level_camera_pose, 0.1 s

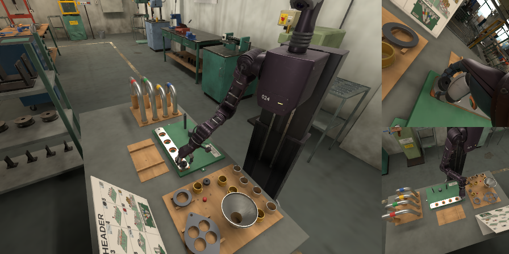R -22 694 615, 0 100 0, -95 0 -31, 37, tips 13 15 104, 20 63 105, 6 67 106, -8 33 55, -18 33 50. Base. Camera 741, 0 60 80, 100 -1 0
R495674404500600500405500469037t500500500i500500500m500500500r500500500l500500500 B500500500

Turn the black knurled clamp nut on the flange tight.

R490674409501600500406500467035i501500501m499496499
